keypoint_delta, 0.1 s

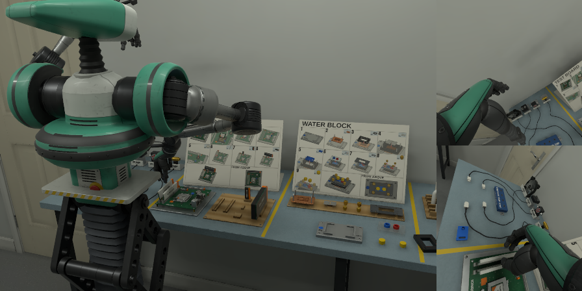R -252 637 1439, 1 100 -7, -55 6 83, 22, tips 15 28 125, 23 65 125, 6 65 125, -10 40 66, -22 39 59. L -360 134 1640, 0 100 0, -33 0 -94, 96, tips 15 12 123, 21 -106 124, 4 -106 125, -13 -107 122, -28 -104 102. Base. Camera 735, -2 33 94, 100 5 0

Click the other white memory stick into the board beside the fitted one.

R498500505490496481509501500t500500500i500501500m500500500r500500499l501500500 L500500500 B500500500
